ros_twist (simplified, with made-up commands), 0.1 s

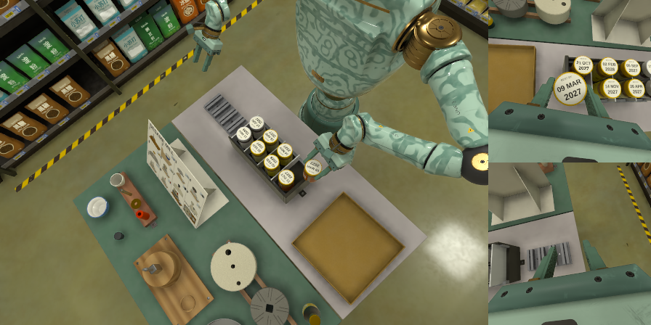R 410 -366 217, 64 0 -77, 1 -100 0, 50. L 392 231 217, 61 -13 -78, -19 -98 1, 55. Base. Camera 656 395 1173, -11 -33 -94, -76 64 -13

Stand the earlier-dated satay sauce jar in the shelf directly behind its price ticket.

right_twist: {linear: {x: 0.000, y: 0.000, z: 0.000}, angular: {x: 0.00, y: 0.00, z: 0.00}}
right_gripper: {position: 0.050}
left_twist: {linear: {x: 0.010, y: -0.085, z: -0.002}, angular: {x: 0.04, y: -0.06, z: -0.69}}
left_gripper: {position: 0.047}
cmd_vel: {linear: {x: 0.000, y: 0.000}, angular: {z: 0.00}}
